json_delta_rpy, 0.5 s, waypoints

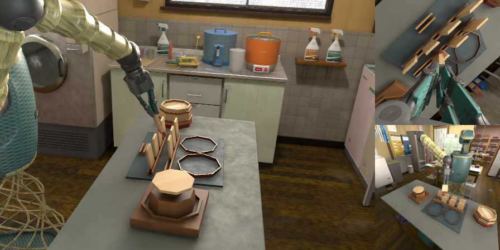R 629 -184 234, 38 4 -92, 90 20 38, 8. Camera 428 -1408 724, 25 88 -40, 97 -25 4

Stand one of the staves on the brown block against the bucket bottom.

{"arm": {"position": {"x": 31.6, "y": -131.7, "z": -11.7}, "rotation": {"roll": -10.7, "pitch": 6.3, "yaw": 29.0}, "grip": 0.00}}
